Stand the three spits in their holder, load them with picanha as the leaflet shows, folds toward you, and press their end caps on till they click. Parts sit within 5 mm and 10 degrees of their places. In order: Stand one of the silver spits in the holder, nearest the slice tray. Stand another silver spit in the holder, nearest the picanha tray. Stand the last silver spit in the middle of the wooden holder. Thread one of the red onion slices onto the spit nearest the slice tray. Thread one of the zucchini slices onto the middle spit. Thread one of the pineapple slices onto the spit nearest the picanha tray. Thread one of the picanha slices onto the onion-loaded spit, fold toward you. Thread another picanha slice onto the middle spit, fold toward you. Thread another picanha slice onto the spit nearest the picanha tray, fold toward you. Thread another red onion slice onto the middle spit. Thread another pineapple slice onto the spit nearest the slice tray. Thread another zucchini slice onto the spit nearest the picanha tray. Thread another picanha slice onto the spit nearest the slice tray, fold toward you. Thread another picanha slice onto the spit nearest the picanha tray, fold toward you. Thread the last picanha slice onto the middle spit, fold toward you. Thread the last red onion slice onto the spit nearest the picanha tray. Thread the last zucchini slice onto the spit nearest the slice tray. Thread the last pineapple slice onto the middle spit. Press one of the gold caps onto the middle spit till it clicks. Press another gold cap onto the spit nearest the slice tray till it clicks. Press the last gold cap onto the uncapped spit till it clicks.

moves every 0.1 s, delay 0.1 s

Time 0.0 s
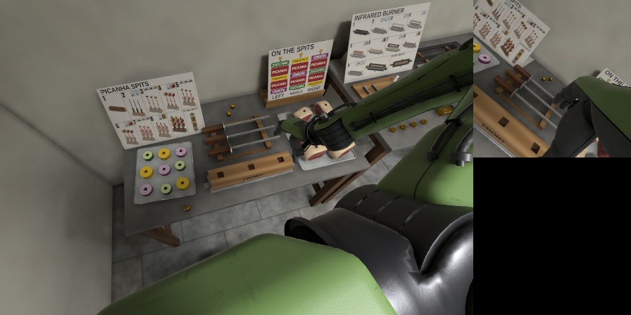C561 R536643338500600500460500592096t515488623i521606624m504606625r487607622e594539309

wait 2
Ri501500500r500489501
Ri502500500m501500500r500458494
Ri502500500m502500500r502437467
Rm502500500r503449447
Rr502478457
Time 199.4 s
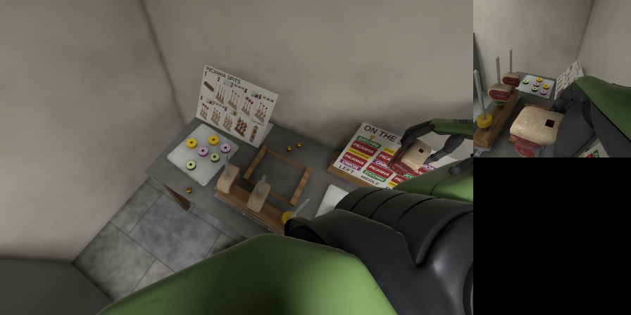C561 R624627325467591475421488560048t516513625i521576626m504576625r487576621e610559285

R481497532509508506500
R483520538510525509500
R483533543510535511500
R481538546510538514500
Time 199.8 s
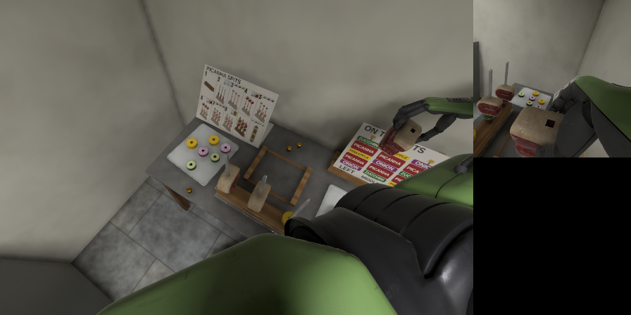C561 R617624338459590487426475562048t515513625i521576626m504576625r487576621e610559286

R479536549509536516500
R477534552509534516500
R475532553509532516500
R473530553507529515500
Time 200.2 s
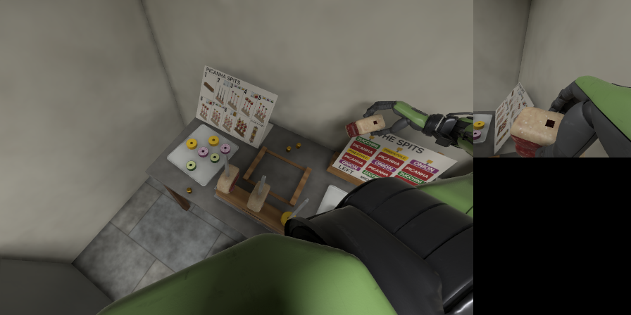C561 R607640360443579525473454585048t515513625i521576626m504576625r487576621e608579278

R470529553506527513500
R467526553504526511500
R463523553502524510500
R460518553500522507500
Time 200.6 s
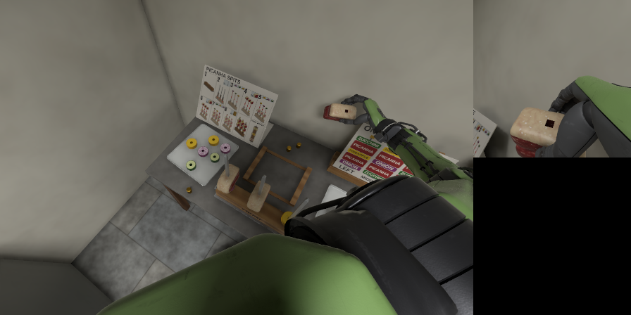C561 R594651383445564554517446582048t515513625i521576626m504576625r487576621e597599279

R457512553498519505500
R454504552496516504500
R452498551495514502500
R450490549493511500500t501514498r500500501
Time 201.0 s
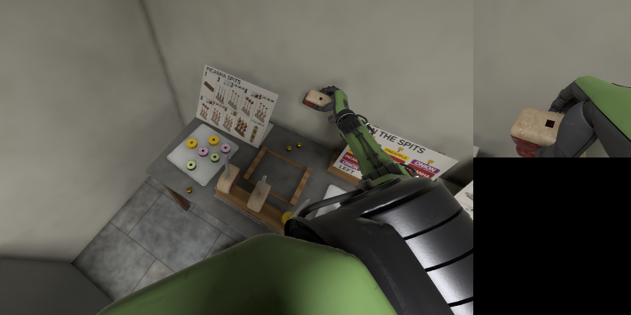C561 R578657406458562566544450575048t515513625i521576626m504576625r487576621e578611290

R449483546492508499500
R450475541492506498500
R451468537491503498500
R453461532491501497500r500498499
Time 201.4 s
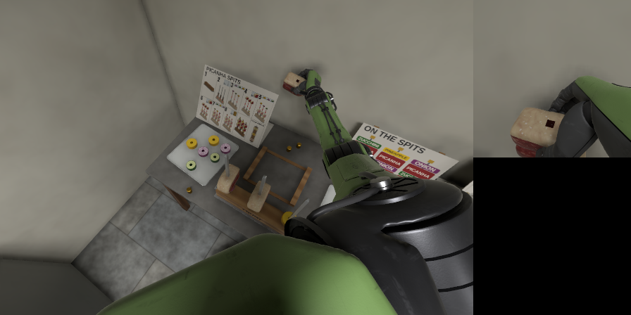C561 R557651426467570563553458574048t515513624i521576626m504576625r487576622e559610306

R456454530491500496500
R460448528492498496500
R462445526492497496500
R465441523492496495500
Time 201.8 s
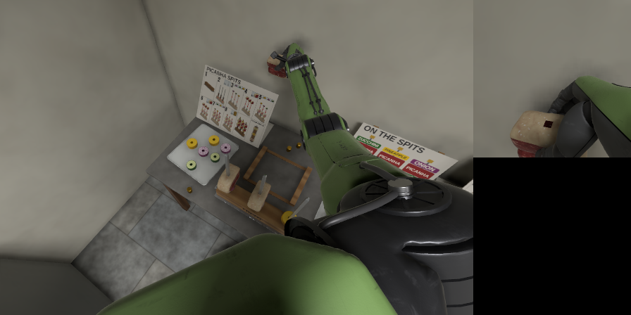C560 R539634438472580553552466578047t515511624i521574625m503573625r487574621e546600320

R469436520493495495500
R474433515494495496500
R478431510494495497500
R483431505494495497500
